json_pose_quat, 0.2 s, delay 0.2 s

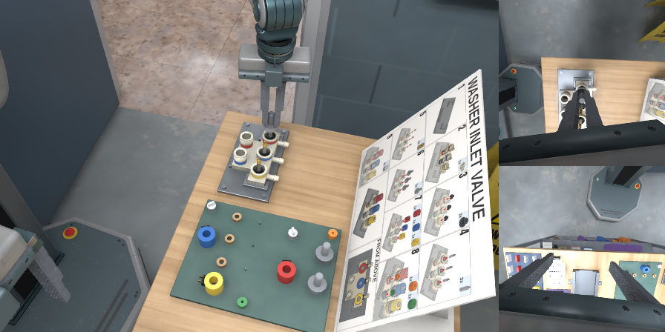R 475 -277 238, 0 0 -100, 0 100 0, 128. L 573 310 90, -1 0 -100, 96 29 -1, 13. Camera 777 -346 776, -23 59 -78, 93 36 0
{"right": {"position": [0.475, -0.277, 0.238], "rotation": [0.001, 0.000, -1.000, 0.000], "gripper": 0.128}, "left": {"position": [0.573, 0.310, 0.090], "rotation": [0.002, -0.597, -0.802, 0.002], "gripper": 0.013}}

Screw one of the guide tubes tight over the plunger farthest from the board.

{"right": {"rotation": [0.001, 0.000, -1.000, -0.001]}, "left": {"position": [0.573, 0.311, 0.079], "rotation": [0.002, -0.598, -0.801, 0.002], "gripper": 0.000}}
